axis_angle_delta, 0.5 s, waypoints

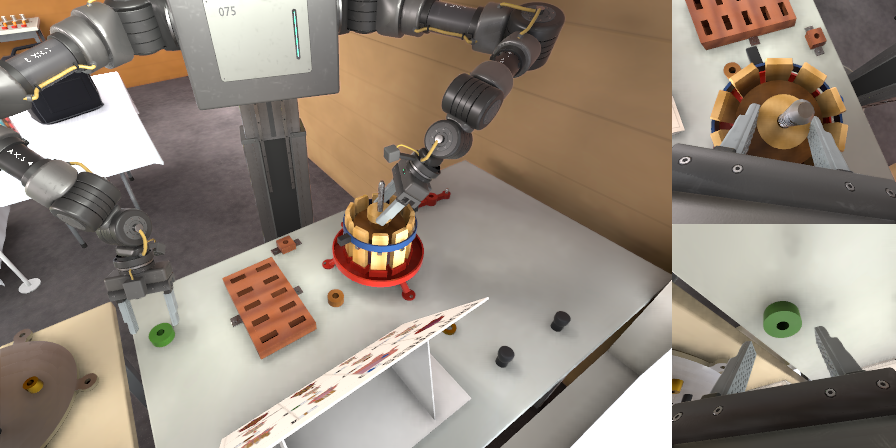R 513 -326 51, 42 0 -91, 0 100 0, 70. L 434 190 173, -15 -56 -82, -97 26 0, 55. Base. Camera 1011 -44 669, -74 16 -65, 24 97 -3

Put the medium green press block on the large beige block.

right position: 0.0 0.1 -0.5
left position: 0.0 0.0 0.4; rotation: 0.94 -0.27 -0.22 0.3; gripper: 7.0
base: 0.0 0.0 0.0
